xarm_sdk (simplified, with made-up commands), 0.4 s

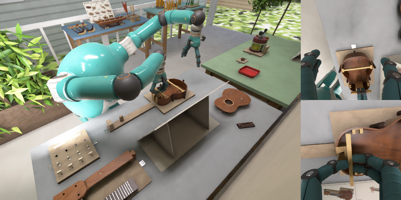R 375 127 79, 1 3 -100, 42 91 3, 5, tips 0 -12 129, 12 9 130, -12 10 130. L 470 380 198, 0 0 -100, 82 -58 0, 126, tips 0 75 145, 12 -74 147, -12 -74 147. Base. Camera 670 -481 646, -37 63 -68, 87 48 -3
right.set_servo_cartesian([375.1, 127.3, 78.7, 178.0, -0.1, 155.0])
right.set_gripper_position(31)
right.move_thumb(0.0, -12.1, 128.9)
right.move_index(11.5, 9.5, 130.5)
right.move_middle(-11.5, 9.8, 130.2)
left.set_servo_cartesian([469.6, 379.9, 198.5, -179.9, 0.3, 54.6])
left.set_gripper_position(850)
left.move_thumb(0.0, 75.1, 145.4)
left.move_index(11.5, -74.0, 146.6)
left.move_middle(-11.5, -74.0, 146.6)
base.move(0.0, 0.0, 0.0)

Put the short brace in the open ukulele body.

right.set_servo_cartesian([376.1, 144.8, 72.6, 177.6, 0.0, 156.1])
right.set_gripper_position(0)
right.move_thumb(0.0, -9.7, 127.9)
right.move_index(11.5, 8.0, 129.5)
right.move_middle(-11.5, 7.9, 129.3)
left.set_servo_cartesian([469.5, 379.9, 198.4, -179.9, 0.3, 54.6])
base.move(0.1, 0.2, 0.0)
